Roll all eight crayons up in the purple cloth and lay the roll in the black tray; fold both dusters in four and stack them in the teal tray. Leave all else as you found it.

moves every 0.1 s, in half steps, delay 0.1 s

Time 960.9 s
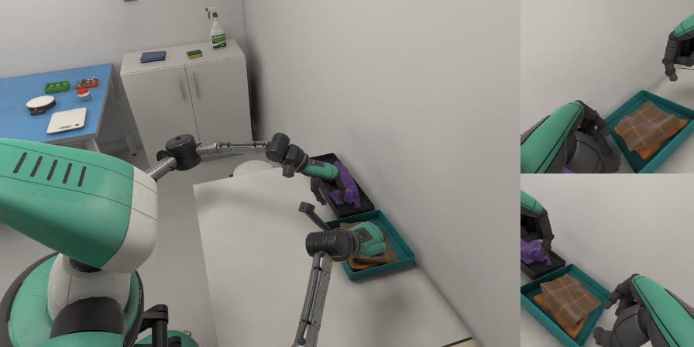C539 R553665379515595527587475542018t515524624i515570625m506544574r490540566l478539560e491644279 L542666425525595482403525499018t515476624i515430625m506456574r490460566l478461560e431648467

R510526525500502518500t500504500i500495500 L523526483494498517500i500505500
R510526525500502518500t500504500i500495500 L523526483494498517500t500497500i500505500
R511524523498502518500i500495500 L521524482492498517500t500497500i500505500e533494475
R509522523498502518500t500503500i501494500 L521524482492498517500t500497500i500505500
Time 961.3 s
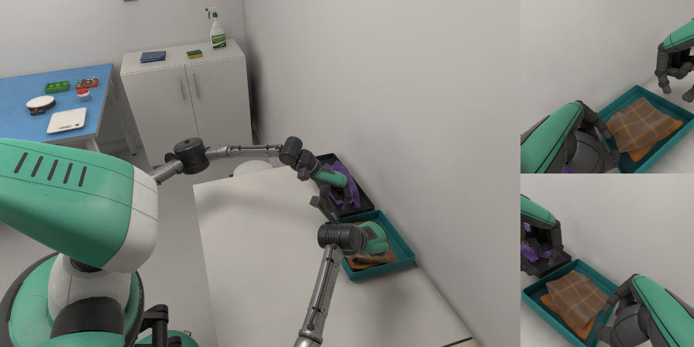C539 R555671384501597526590488541008t515530624i515562626m506544574r490540566l478539560e492645287 L547672421513597477401512496010t515471624i515436625m506457574r490460566l478461560e438648462

R508522525500502516500t500504500i501494500 L523524483494498515500t500497500i501505500
R511524523500502516500t500504500i501494500 L520526484494498515500t500497500i501505500
R510522519499502514500t500504500i501494500 L517524488495500513500t500497500i501505500
R507520514497500512500t500504500i501494499 L512520493495500511500t500497500i500505500
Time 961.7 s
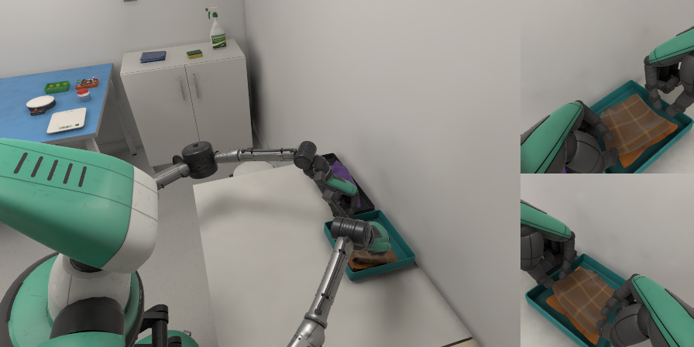C539 R556676389490596525592499540001t515534624i516556626m506544574r490540566l478539560e493646296 L551676418503596473400501494004t515468624i516442626m506457574r490460566l478461560e446648455

R506520510498500510500t500504500i500496499 L510520494497500512500t500497500i500505500
R506520510499500512500t500504500 L510520492497500512500t499496500i500505499
R508520510499500512500t500504500 L510522492497500512500t500496500
R506520510500500510500t500505500 L508520494498500510500t500496500
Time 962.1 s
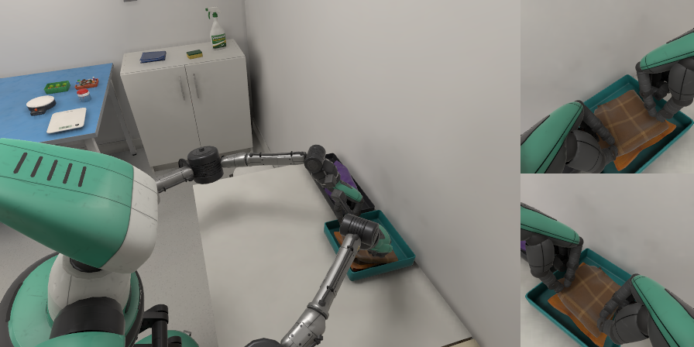C539 R557681392481595524591508540000t515538624i517551625m506544574r490540566l478539560e492647304 L553681416494595470400492495000t515464624i516448626m506457574r490460566l478461560e451649450

R501520506499500506500t500503499i500498499 L501518496499500506500t500496500
R496518501t500505498i501495498m500500498r500500498l501500498 L497516497t500496500i500501500
R494518499m500500497r500500497l501500497 L496516499t500495500i500503499
R497518497t500507498i501493498m500500497r500500497 L496516499t500494500i501504499
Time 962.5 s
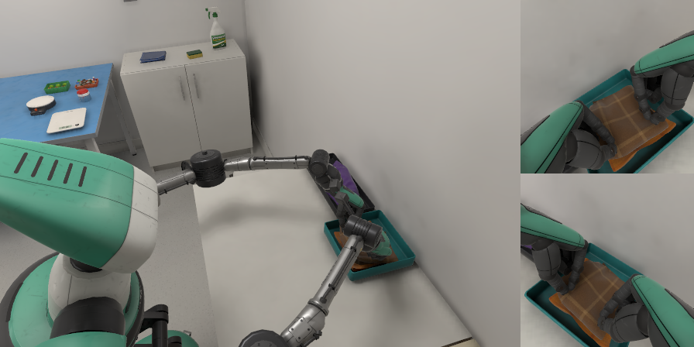C539 R557686393476594523591514540000t515540624i517552625m506544574r490540566l479539559e492648308 L554685415489594468401487495000t515461625i517448625m506456574r490460566l478461560e453650447

R496518499t501512496i502488496m500500497r500500497l500500497 L494516499t500493500
R496514501t502514495i503485495m500500497r500500497e500502492 L494512499
R496512499t502514495m500500497r500500497l500500498e500500492 L494510499i501505499
R497510497m500500497r500500497l501501498 L494508499t501491498i500504499
